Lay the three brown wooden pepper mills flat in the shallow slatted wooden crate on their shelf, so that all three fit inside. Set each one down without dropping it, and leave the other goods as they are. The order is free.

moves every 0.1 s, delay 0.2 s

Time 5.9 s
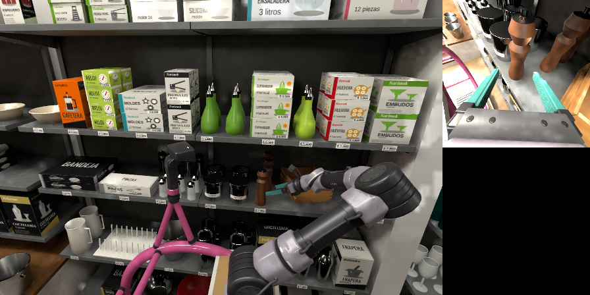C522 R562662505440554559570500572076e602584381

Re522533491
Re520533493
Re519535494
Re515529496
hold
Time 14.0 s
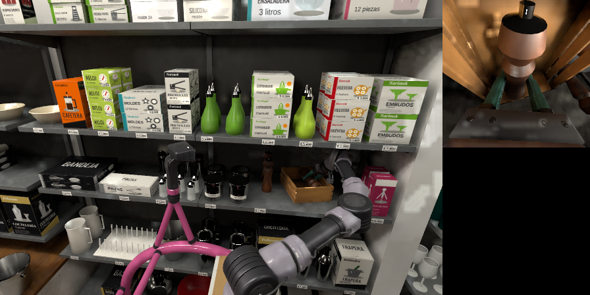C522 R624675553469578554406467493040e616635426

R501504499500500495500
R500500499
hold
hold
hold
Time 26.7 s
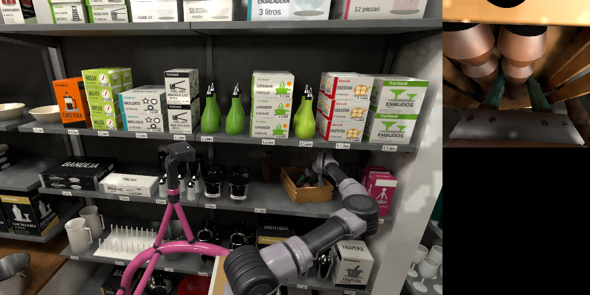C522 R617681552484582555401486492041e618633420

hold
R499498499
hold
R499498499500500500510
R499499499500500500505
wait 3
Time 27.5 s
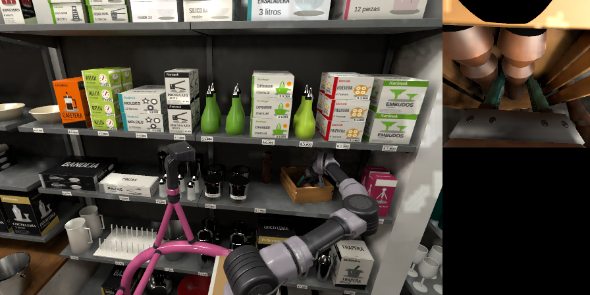C522 R618682552484582555401486492041e618633421

hold
R499493500501500501500e501503500
R500485500502500503500e501502499
R501478500502500506500e500501500
R502473500502500510500e499502503
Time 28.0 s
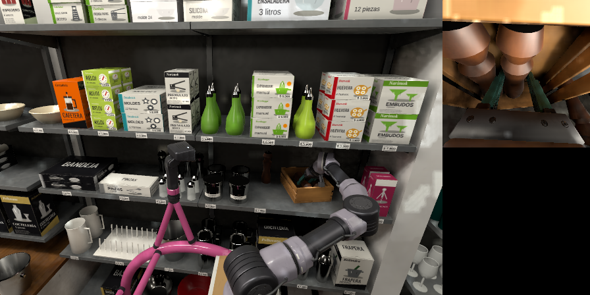C522 R618680552483582555401485492046e618633420

R502473500501500514500
R503475500499499516500
R500478501498500516500
R497483501497503517500
R495487500495506517500
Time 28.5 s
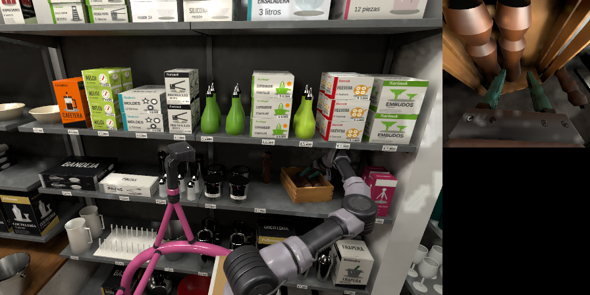C522 R620668552466575556407464492046e617634423

R494490500494508517500
R493491500493509516500
R492491501492509516500
R491491502491509515530e496503509
R491492501491510515500
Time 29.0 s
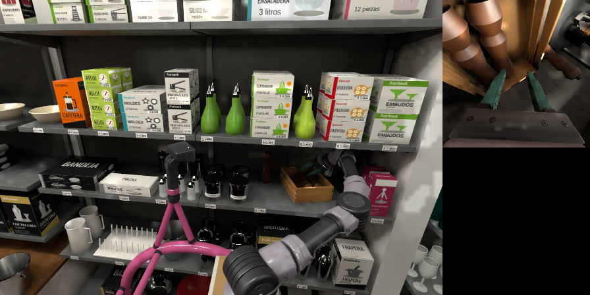C522 R618663552452569555420440506046e615635428

R491493501491510514500
R490494501490510513500
R490495502489510513500
R491497502489510513500
R490497502489510512500
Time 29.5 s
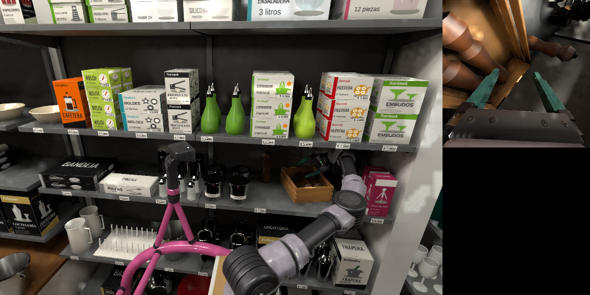C522 R613659554443563553444423532076e613636431

R490497502488510512500
R489497503488510512500
R489497504488510512500
R489496504488510511500e497502506
R489495503488510511500
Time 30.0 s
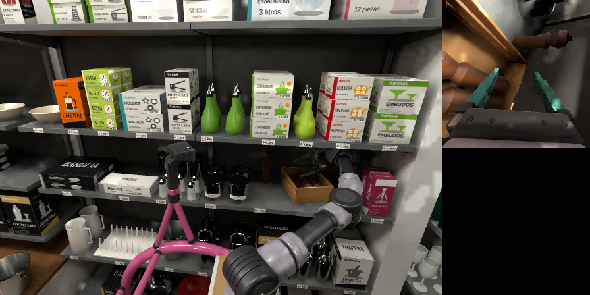C522 R609658556439561550471423557076e611635434

R488496503488510511500
R488495504488510512500
R487494504488510512500
R487494504487510511500
R485494504487510511500
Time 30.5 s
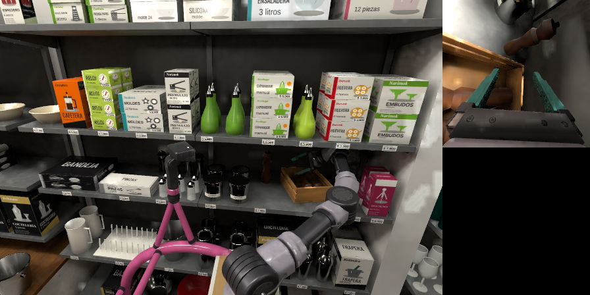C522 R603656558435558549499435576076e610635437

R483495505488510511500
R482497504487510510500
R481499504487510510500
R479502504487510510500e501504500
R479506504487510510500
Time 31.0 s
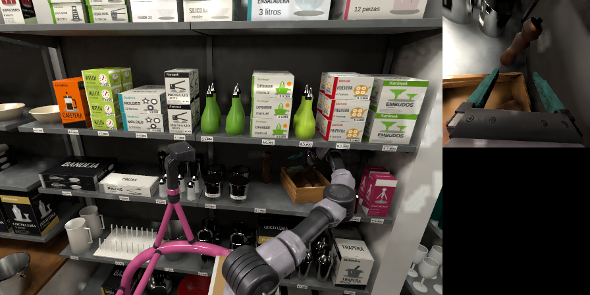C522 R595655561433557547525457587076e608634439

R478507504487510510500
R478509504487511510500
R479511504487511510500
R479511504487510510500
R483509503489508508500
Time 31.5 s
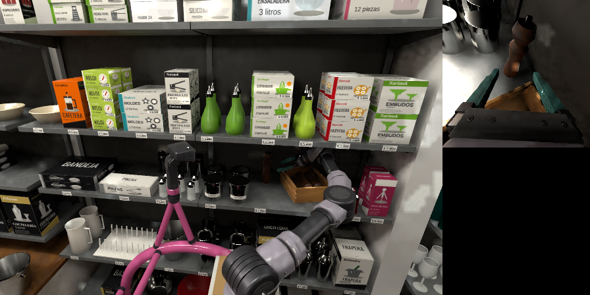C522 R584659563431555547548485587076e609635439

R491504501
R497500499
hold
hold
R486504507e497506506
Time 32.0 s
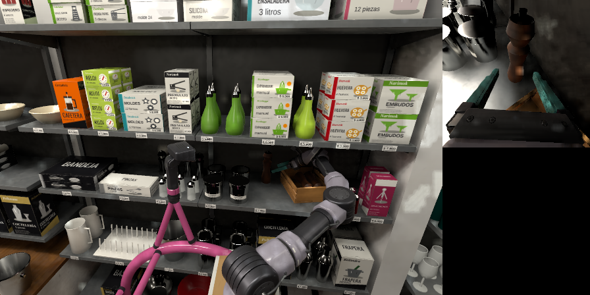C522 R579663565430554547556500583076e609636439

R474509515e493509513
R468512519e489508517
R473510517500501500460e490506515
R480507512500500500460
R489503506500500500460
hold
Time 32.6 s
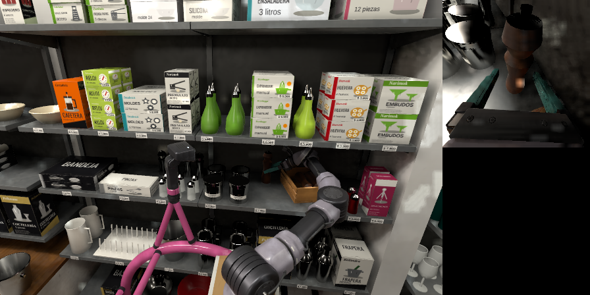C522 R569667572430554547556501583076e605639445

R498499499501500499460
R498499499500500499460
R499499499500500500500
hold
R499499499
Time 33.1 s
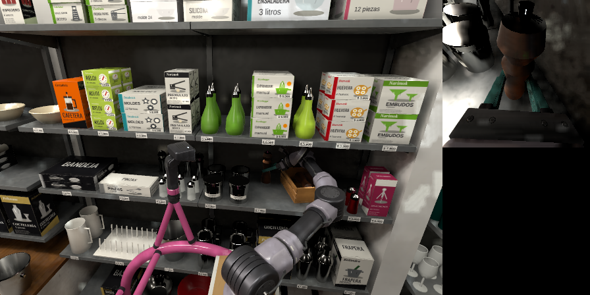C522 R566668574431555547556500583040e604640447

hold
hold
R499491499
R499484499501500499500
R500479497504498498500
R502480495507496496500
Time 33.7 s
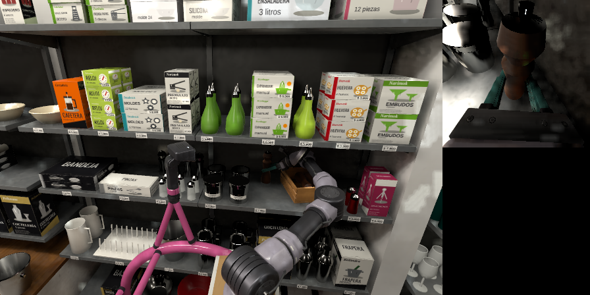C522 R566668574430554547556500583040e604639447

R504481493511494495500
R504483492513493494500e509501489
R505486490514492493500e510504488
R505487490515491492500
R504487490515491492500
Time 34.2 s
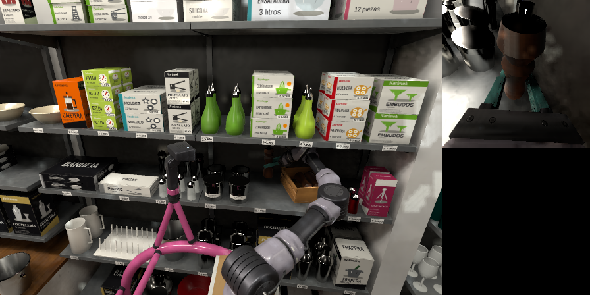C522 R568658571431553549549484586040e606636444

R504488490515491492500
R504489489516491492500
R504490489516491492500
R504490489515491492500e508507490
R504491489514491491500e506507492
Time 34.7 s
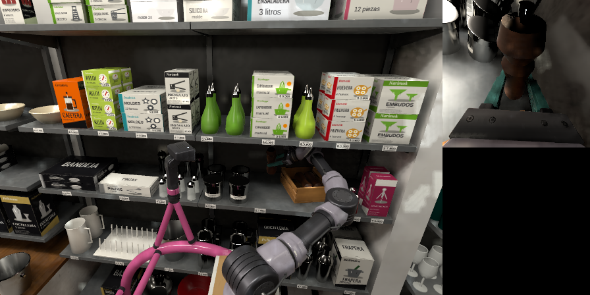C522 R571653566430549552530454584040e610637437

R505491490515491491500
R505491490515491492500
R506493491515490491500
R507495491514490491500
R509496492514491491500
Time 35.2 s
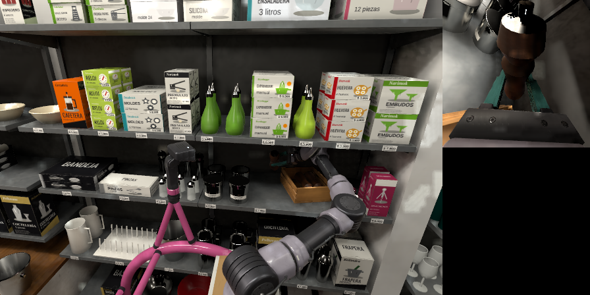C522 R574649561429546554508430571040e614641432

R511497492514491490500
R513498492514491489500
R514499493513491489500
R516502493513491489500e501505498
R517503494512491488500e501504499
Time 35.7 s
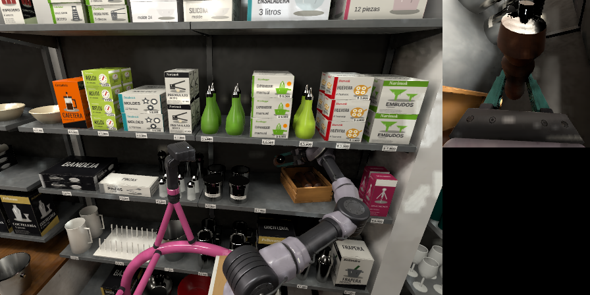C522 R579648557428545553483415549040e615642430

R519505494512491487500
R519506494511491487500
R521508494511491486500
R522508495511491486500
R523508496510491486500
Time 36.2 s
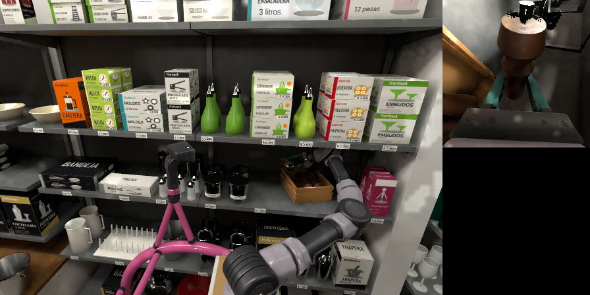C522 R589650554430549552457413525040e616643429

R523509496510492486500
R523510497510492485500
R522510497509492486500e499500501
R512505498505495491500
R504501499
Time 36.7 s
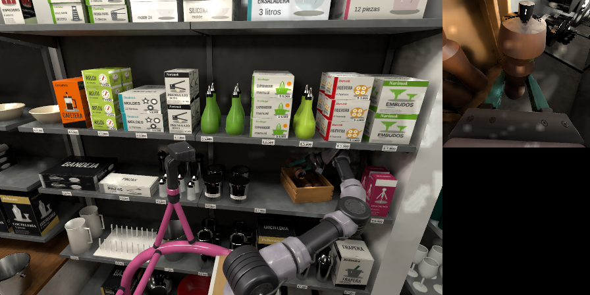C522 R602656552436557551434425500040e616641429

hold
hold
R497509499501500493500
R495520498502500486500
R494524497502500482500
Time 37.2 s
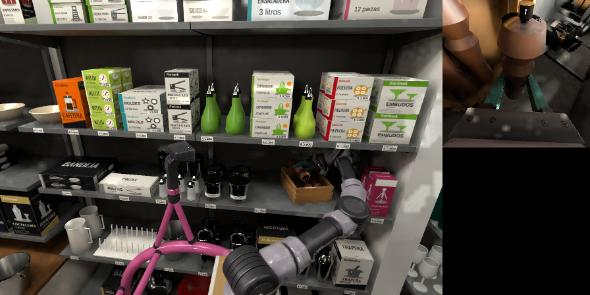C522 R606658552438560551428431494040e615641429

R495523498502500482500
R496521499502501482500e504495489
R498520499501501482500e503495491
R500519498501500482500
R500517499501500484500
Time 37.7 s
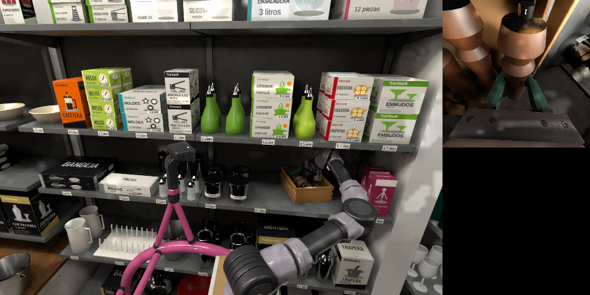C522 R604670551458574553411455493040e618639423

R499515499501500486500
R499513499501500488500
R499509499501501492500
R499504499
R499500500500500499500
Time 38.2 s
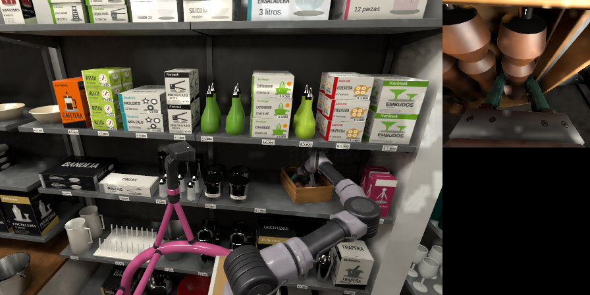C522 R604680551480582554402481492040e619635420

R499499500
hold
hold
R499498499500500499510
R499498499500500499505
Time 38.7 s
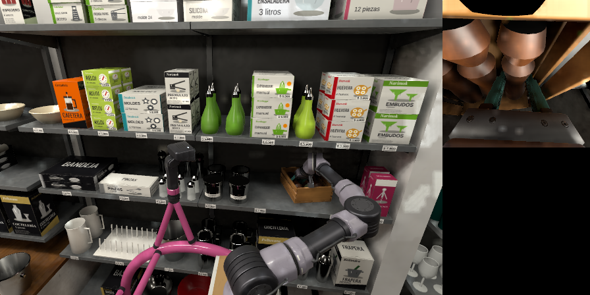C522 R604681551483582555402484493040e619634420

hold
hold
hold
hold
R499498500500500501500
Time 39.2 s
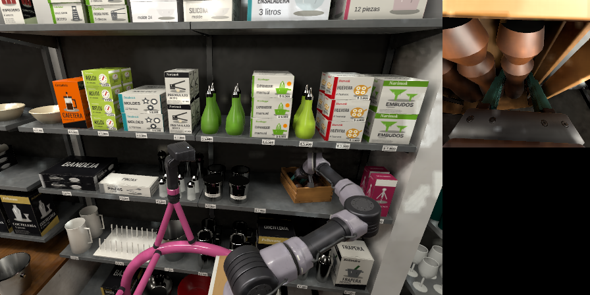C522 R604681551483582555401485493045e619634420

R500490500500500503500
R501481500500500505500
R502475499500500510500e500503502
R503474499499499514500e499508505
R505475500499499517500
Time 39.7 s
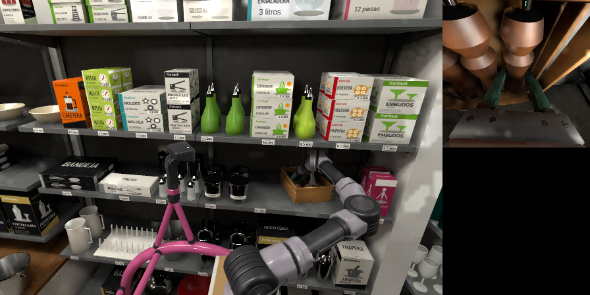C522 R605676551479581555402479493045e618633420

R503474499499499517500
R503476489502500515500
R502476478507499513500
R503477467511499510500e519523458
R501476462513499508535e519527451
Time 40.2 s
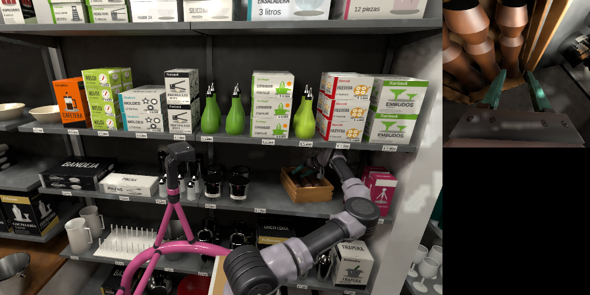C522 R607664548456571555412453492045e618637421

R501474456514499507500e517528446
R501473453515498507500e513531445
R501473452516498506500e509534446
R501476455516499505500e505534452
R500484471510499503500e502523470
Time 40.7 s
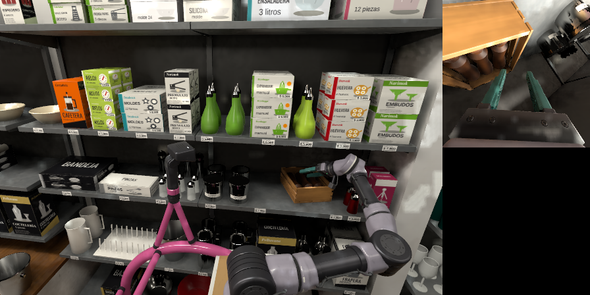C522 R608651527447549569420445477045e627650395

R499494490504499501500
R497499501
hold
hold
R498499500
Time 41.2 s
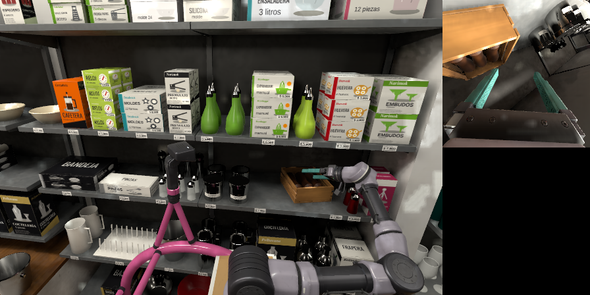C522 R609646517445538574422446469080e628659382

hold
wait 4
R499499502
hold
hold
hold
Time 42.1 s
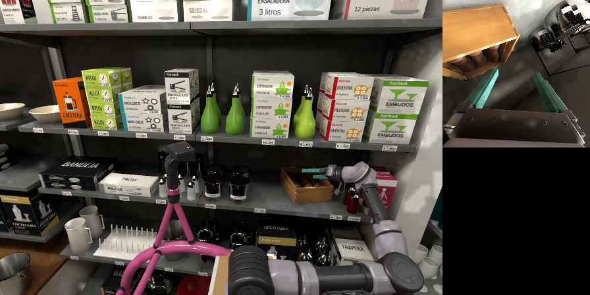C522 R609646517444538574422446469080e628659382

hold
hold
hold
hold
hold
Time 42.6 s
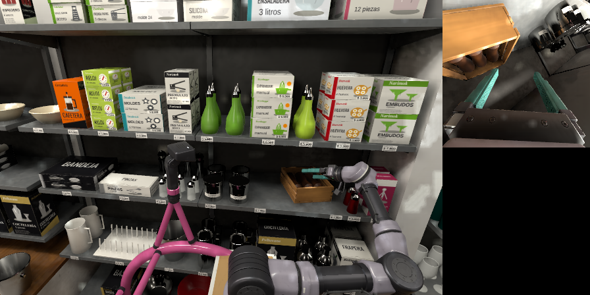C522 R609646517444538574422446469080e628659382

hold
hold
hold
hold
hold
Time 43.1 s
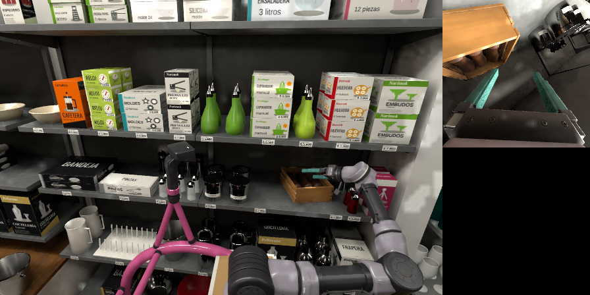C522 R609646517444538574422446469080e628659382

done
